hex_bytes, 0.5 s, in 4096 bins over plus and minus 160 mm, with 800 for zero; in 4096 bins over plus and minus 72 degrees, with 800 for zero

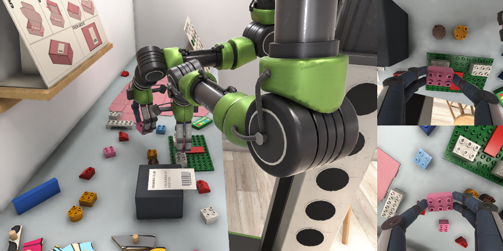R -133 458 783, 0 100 0, 58 0 -82, 44, tips 0 -31 146, 12 30 147, -12 30 147. L -4 452 675, 0 100 0, -12 0 99, 41, tips 0 29 145, 12 -30 146, -12 -30 146. Base. Camera 1281, 2 50 86, 100 -3 0

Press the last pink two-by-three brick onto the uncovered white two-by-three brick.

800800800800800800C628008397EF8007E77FA8007DD7F1800800800800800800CAA800800800800800800800800800800800800
